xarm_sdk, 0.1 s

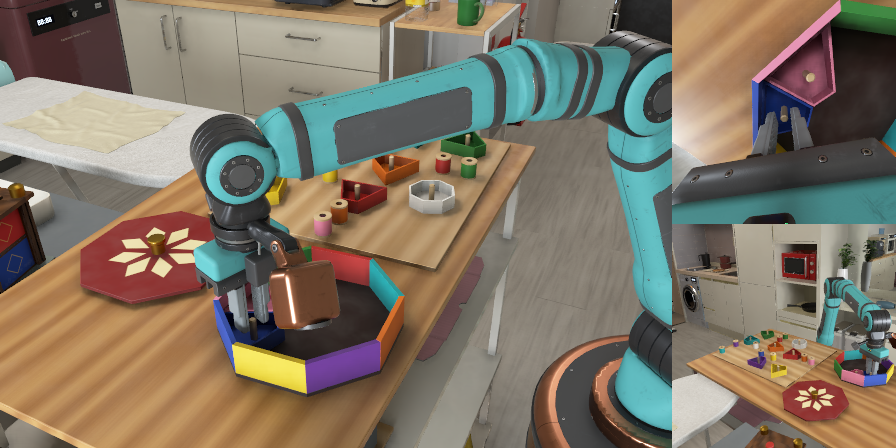R 649 544 46, 0 0 -100, -43 -90 0, 20. Base. Camera 288 1107 579, 34 -79 -52, -93 -38 -2
arm.set_servo_cartesian([649.2, 544.1, 46.0, 179.7, -0.1, -25.4])
arm.set_gripper_position(151)
base.move(0.0, 0.0, 0.0)

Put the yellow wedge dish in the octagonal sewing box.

arm.set_servo_cartesian([654.5, 534.0, 76.3, 179.6, -0.1, -27.4])
base.move(-0.2, -0.2, 0.0)
